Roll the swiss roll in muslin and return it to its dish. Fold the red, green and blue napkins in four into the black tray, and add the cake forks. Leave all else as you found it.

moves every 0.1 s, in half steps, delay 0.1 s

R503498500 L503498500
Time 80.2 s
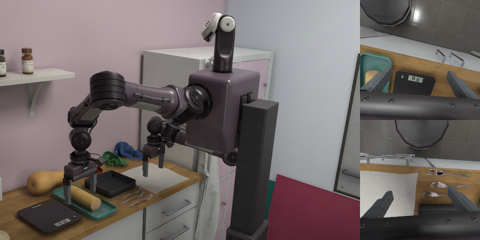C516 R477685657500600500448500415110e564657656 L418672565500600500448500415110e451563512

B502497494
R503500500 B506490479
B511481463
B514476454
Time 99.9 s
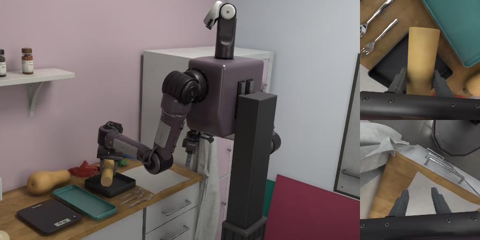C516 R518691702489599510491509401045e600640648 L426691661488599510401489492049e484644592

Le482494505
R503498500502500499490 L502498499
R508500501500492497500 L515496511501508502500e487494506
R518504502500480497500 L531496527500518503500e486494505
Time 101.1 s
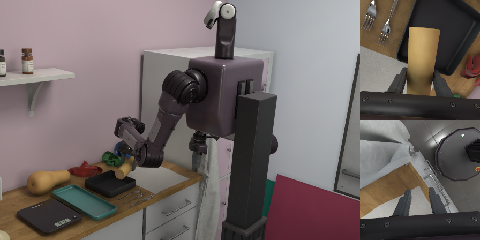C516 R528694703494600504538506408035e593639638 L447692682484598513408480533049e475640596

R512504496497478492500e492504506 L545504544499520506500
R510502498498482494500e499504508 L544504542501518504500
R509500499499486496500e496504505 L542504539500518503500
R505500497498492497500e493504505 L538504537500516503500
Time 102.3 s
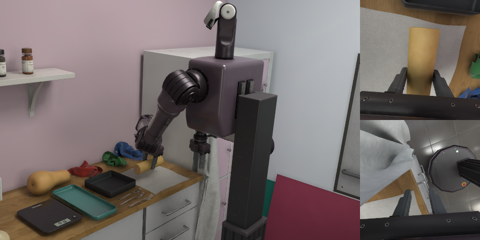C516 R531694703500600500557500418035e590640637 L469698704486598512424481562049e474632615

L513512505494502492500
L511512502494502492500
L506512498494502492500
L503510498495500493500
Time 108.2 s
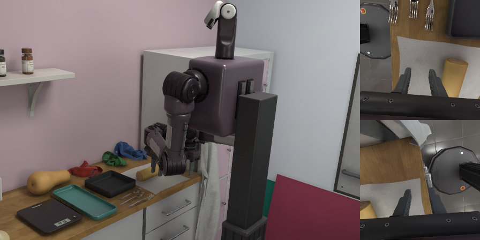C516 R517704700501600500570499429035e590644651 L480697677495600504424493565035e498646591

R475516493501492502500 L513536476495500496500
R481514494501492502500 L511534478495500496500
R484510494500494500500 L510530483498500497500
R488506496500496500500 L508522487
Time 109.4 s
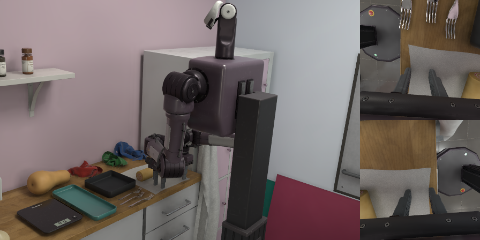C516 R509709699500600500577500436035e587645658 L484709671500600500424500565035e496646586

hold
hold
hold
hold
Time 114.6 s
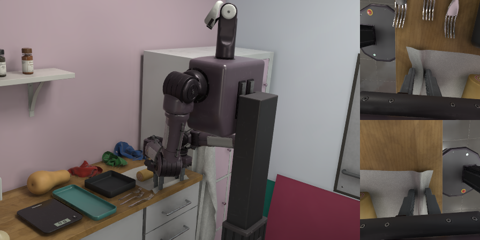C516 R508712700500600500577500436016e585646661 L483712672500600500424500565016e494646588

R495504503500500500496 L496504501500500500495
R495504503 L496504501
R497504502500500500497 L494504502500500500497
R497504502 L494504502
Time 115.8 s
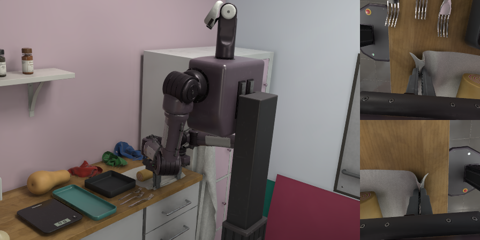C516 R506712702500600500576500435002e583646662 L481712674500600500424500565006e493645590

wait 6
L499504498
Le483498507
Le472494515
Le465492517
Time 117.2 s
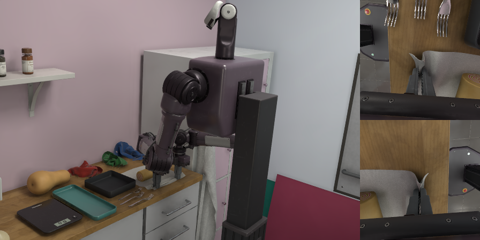C516 R506712702500600499576500435002e583646662 L481712674500600501424500565006e484643594

Le445476519
Le444474517
Le444470517
Le447468518
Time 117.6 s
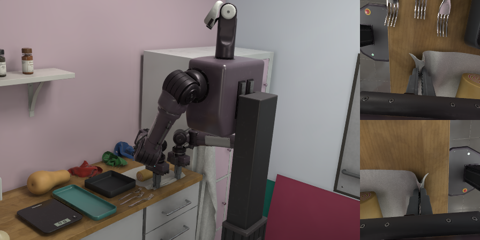C516 R506712702500600500576500435002e583646662 L481712674500600501424500565006e472638598

Le449464521
Le450462523
Le454460525
Le458458527
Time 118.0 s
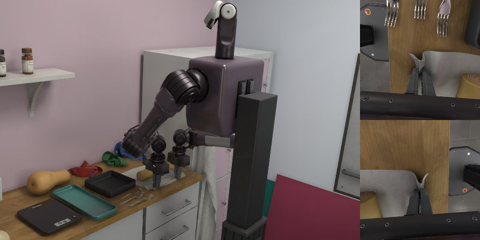C516 R506712702500600500576500435002e583646662 L481712674500600500424500565006e461631603

Le462454529
Le467452530
L500504497e471450532
Le475450534
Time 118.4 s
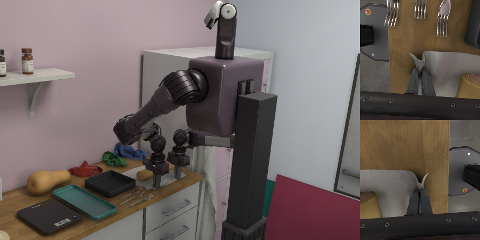C516 R506712702500600499576500435002e583646662 L481712674500600500424500565006e453621609

Le479450537
L500502497e485450535
R498496501 L499496498e492466523
R497488502 L496488501
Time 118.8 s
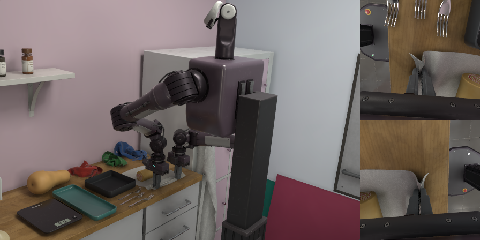C516 R506712702500600499576500435002e583646662 L481712674500600500424500565006e448610616

R492474506 L493474505
R490464507 L492464506
R489460505 L490460507
R489464508 L490464507
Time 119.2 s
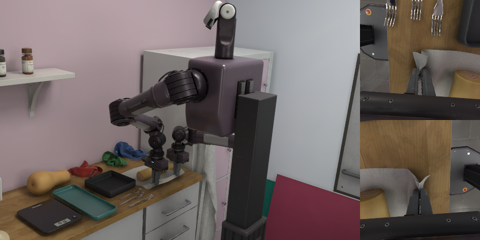C516 R504707704500600499576500435002e580646660 L479707676500600500424500565006e446606617

R487468509 L489468508
R486470512 L487470509
R486472512 L487472509
R485474510 L486474512
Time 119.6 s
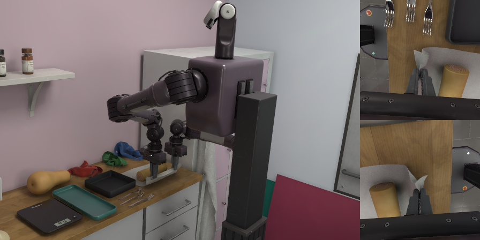C516 R501700706500600499576500435002e575646658 L476700678500600500424500565006e444603617

R484476511 L485478513
R483480514 L485480513
R480484517 L481482515
R477486519 L477484519
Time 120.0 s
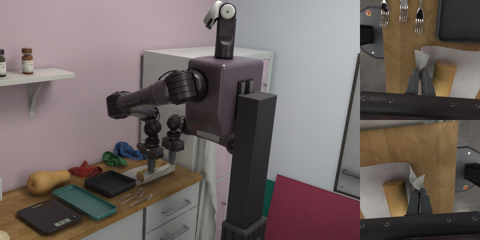C516 R497695709500600500576500435002e570646659 L473695681500600500424500565006e444600618

R475488520 L475488520
R473492521 L474492518
R476496522 L477498519
R478500520 L477502519
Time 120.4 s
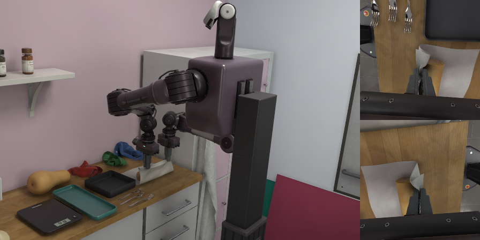C516 R491692714500600499576500435002e563646664 L467692686500600500424500565006e444598621

R478506518 L478506518
R478508518 L478508518
R478508518 L480508517501500502500
R478508518 L479508515
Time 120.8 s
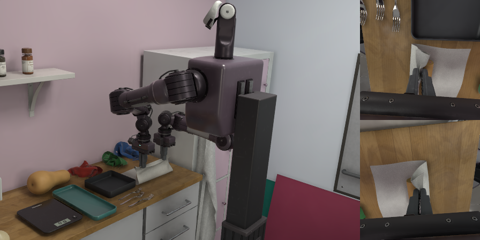C516 R486694719500600499576500435002e559645669 L462694690500600500424500565006e446597624

R480506517 L480506514
R481504515 L482504513
R483504514 L480504514
R483502514 L483504514
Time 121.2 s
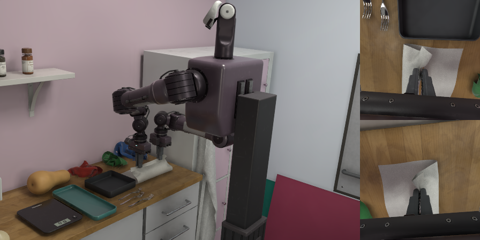C516 R481696723500600499576500435002e555644674 L457695694500600500424500565006e449597626

R485502513 L486504512
R487504509 L489502508
R490504507 L491504504
R492504506 L492506503
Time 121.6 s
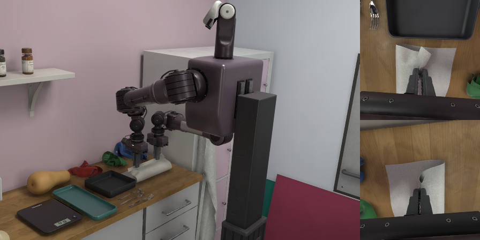C516 R477697726500600499576500435002e552642678 L454697697500600500424500565006e451597629

R493506505 L494506502
R495508503 L494506502
R495506503 L496506501
R497504502 L498506501
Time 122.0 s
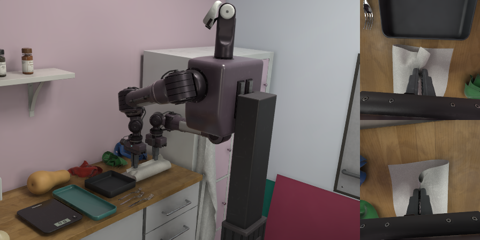C516 R475699728500600499576500435002e551641681 L452699699500600500424500565006e454598631

R497504500 L498504501
R499502498 L499502498
hold
hold
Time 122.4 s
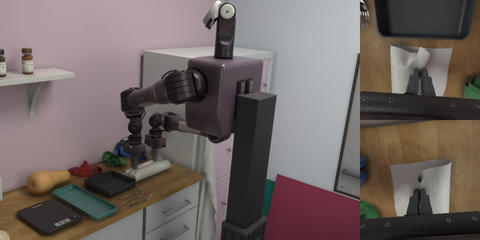C516 R475700728500600500576500435002e551641681 L451700700500600500424500565006e455599632

hold
hold
hold
L501496494
hold
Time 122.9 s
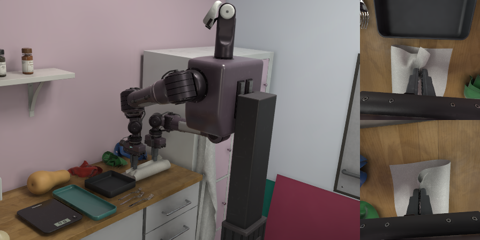C516 R475700728500600500576500435002e551641681 L451700700500600500424500565006e455599632

L501498494
hold
R500498497
hold
R500498497500500500510 L500498497500500500510
R500498497500500500507 L500498497500500500503
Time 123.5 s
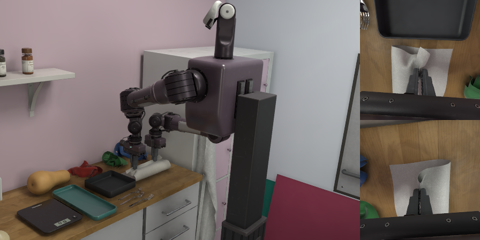C516 R475700728500600499576500435002e551641681 L451700699500600500424500565006e455599632

R498498501500500500514 L499498498500500500510
R497500502 L497500500
R495500503502500499512 L496500501500500500508
R495500503 L497500502
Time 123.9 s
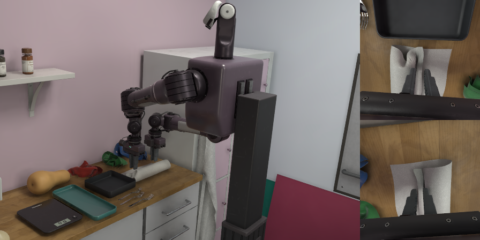C516 R474700729500600499576499435008e550641682 L450700700500600500424500565016e456599633

R493498505500500500509 L495498503500500500510
R493498505 L494498502
R492498503 L494498502
R492498503 L492498503
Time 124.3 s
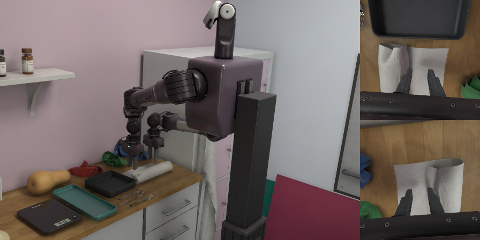C516 R473700730501600499576499435030e548640684 L449700701500600500424500565030e458599635

R490496507 L491498504
R490496507 L491496504
R490496507 L492494503
R492496506 L493494500
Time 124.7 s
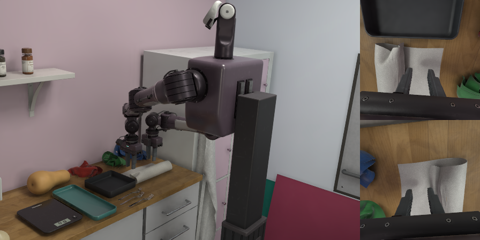C516 R470700732500600499576499435030e546638686 L446700704500600500424500565030e465598639

R495494503501500502500 L495494496
R498492501 L498490494
R500486497501500502500 L499488488501500502500
R500478497502500503500 L500480486503500505500
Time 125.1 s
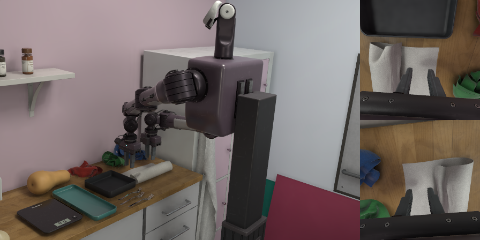C516 R469699733500600500576500435030e545638687 L445700705500600500424500565030e468598641

R501472494505502504500 L496470483506500505500
R503468493506502505500 L492464486507500507500
R504468495506502508500 L495466486507500507500
R507470495506504508500 L495468486506500505500
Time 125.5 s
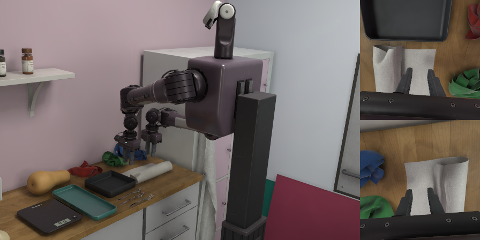C516 R469694733497600503576504435030e547639685 L443694703496600504424494564030e453596632

R507478493505506507504 L494476485503500505503
R506486491505506507500 L496482483502500503500
R508490490505510507509 L493486480502500503507
R510492486502516506500 L492488474502500503500
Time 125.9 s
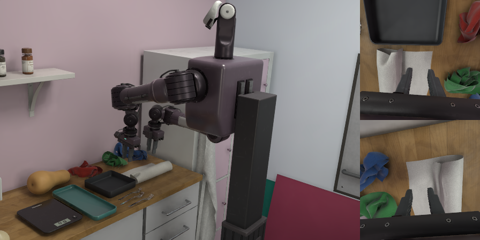C516 R470689732491599507573511432030e551641681 L442689700492599507424489564030e446593626

R512494482500522507507 L493490469504500502510
R516494477501528509500 L494490463504500502500
R516494474501532509504 L494490460502498503504
R517494471500534510500 L495490457
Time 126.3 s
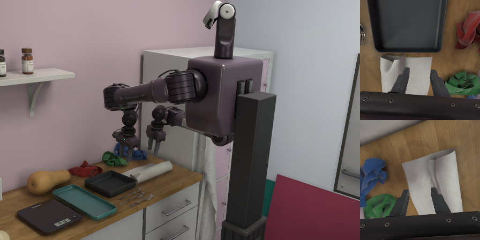C516 R472688729487599510560516421044e557644677 L440687694489599509424486564041e440593618

R518496473500534510505 L493490456501500502503
R517496471499534508500 L492492454501500502500
R517496471497536507505 L491492452501498502504
R515496472496534508500 L493492451503498500500
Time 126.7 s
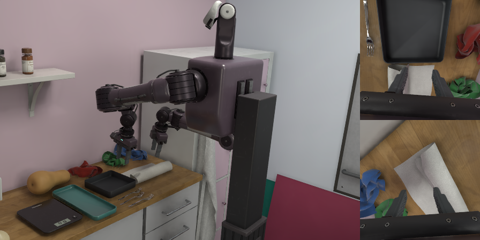C516 R476687723483598514536519409053e565646674 L438685684487599511424484563048e435592608

R512498475496530508503 L493494451502500503504
R511500478496528505500 L494494453502500503500
R511500478496528505500 L495494455501498502504
R511502478496528505500 L495494455e488490462
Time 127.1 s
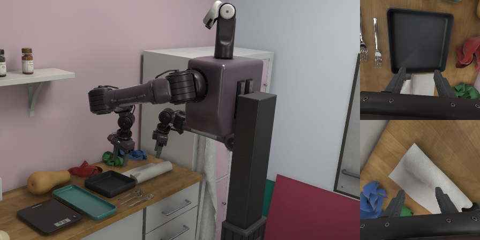C516 R479687717481597515508517402061e572646671 L436683673486598513424481562060e430591595

R510506476495528503505 L496494456501500502504e490488465
R509508474493528505500 L496494459
R507508475495528506500 L496494463500498500504
R507510475495528506500 L497496468500498500500
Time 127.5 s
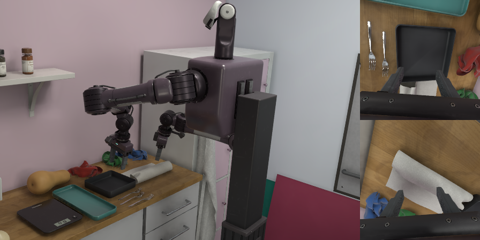C516 R480688712481597516489514402066e575647671 L435682665485598513424480561064e428589588

R507510475495528506504 L498496472501500502504
R507512475495528506500 L498496477501500502500
R507514475495528503500 L500498483500500500504
R506514474495526503500 L501498487
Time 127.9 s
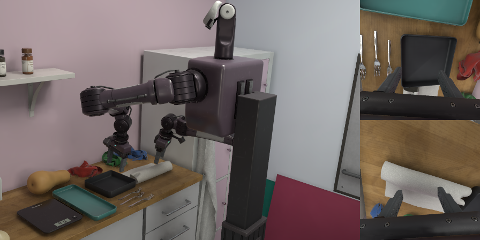C516 R481690707480597516467509406070e579646671 L434682658484598514423479561072e428588581

R504512478496524505504 L503498493
R505512479496524505500
R506510481496522505500 L502498499
R505510482496520505500
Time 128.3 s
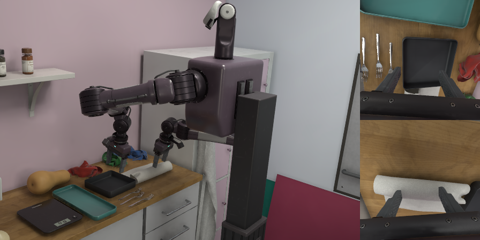C516 R482694701481597517449504414074e581646672 L434682657484598513423479561076e428588580

R504510485497516502504
R504508488497512502500
R503504490497510502500
R503502493498506501500
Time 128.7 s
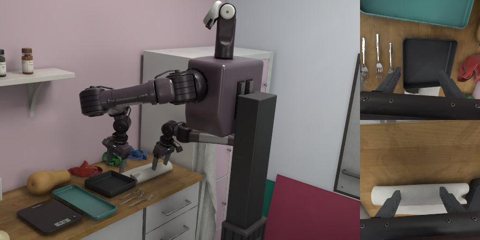C516 R482696698480597517438501421078e582646672 L434682657484598513423479561076e428588580

R502502496500504500500
hold
R502500499501500502503
R502498499
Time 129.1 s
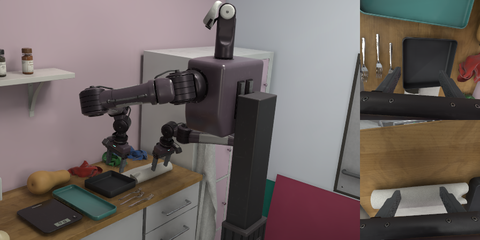C516 R482697697481597517435500424078e582646672 L434682657484598513423479561076e428588580

hold
hold
hold
hold
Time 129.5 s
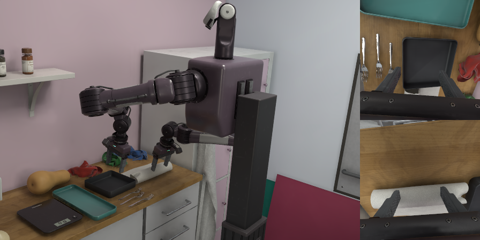C516 R482696697480596517435500424081e582646672 L434682657484598513423479561076e428588580

hold
hold
hold
R504500502 L504500502
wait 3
R501504502
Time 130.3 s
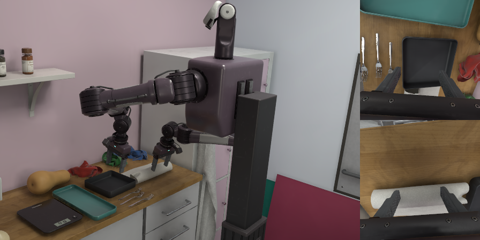C516 R482697698480596517436500424081e582646672 L434682657484598513423479561076e428588580

R500510503
R498518504
R496522505 L503498500
R496520505
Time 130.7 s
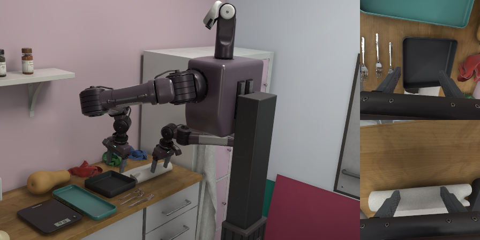C516 R482700698480597517435500424081e581646671 L434682657484598513423479561076e428588580

R496516505
R495510503
R495504503
R496500505
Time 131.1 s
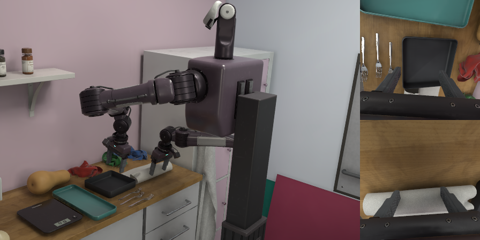C516 R480703699480596517435500424081e580646670 L434682657484598513423479561076e428588580

R497500507
R496496505
R496494505
R495492506500500500497
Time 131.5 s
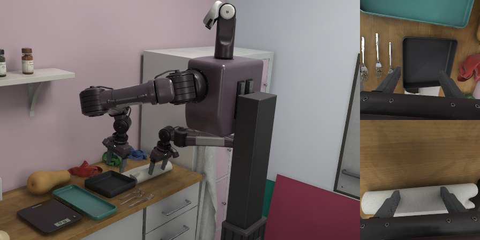C516 R479703701480596517436500424081e578646670 L434682657484598513423479561076e428588580

R493492507500500500496
R491492509500500500509
R490492510
R488492511
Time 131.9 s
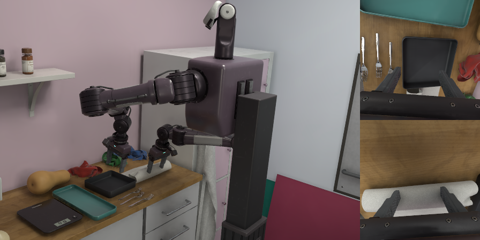C516 R476701703480597517436500424077e575647671 L434682657484598513423479561076e428588580

R489494512
R486494515
R484494516
R484494516
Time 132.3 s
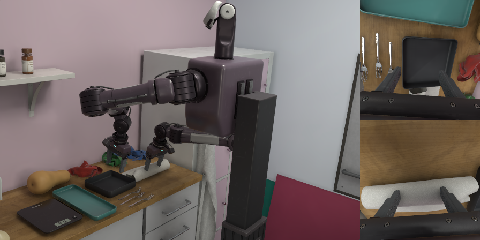C516 R473700706480597517436500424080e571646672 L434682657484598513423479561076e428588580

R484496516
R481496515
R483496517
R483496517
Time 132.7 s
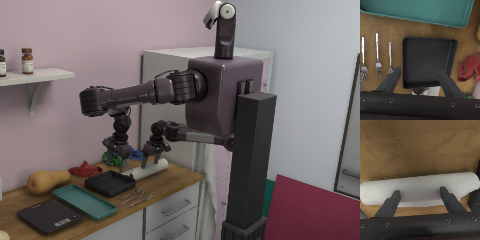C516 R469699709480597517436500424080e567646673 L434682657484598513423479561076e428588580

R483496517
R483496517
R483498517
R483498517
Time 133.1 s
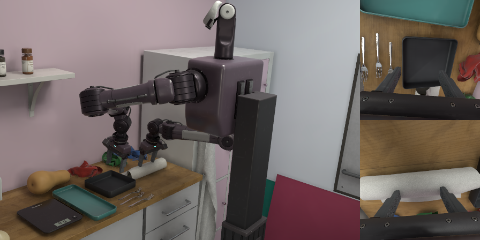C516 R464698713480597517436500424080e562645674 L434682657484598513423479561076e428588580

R484500516
R484502516
R486506515
R488508514
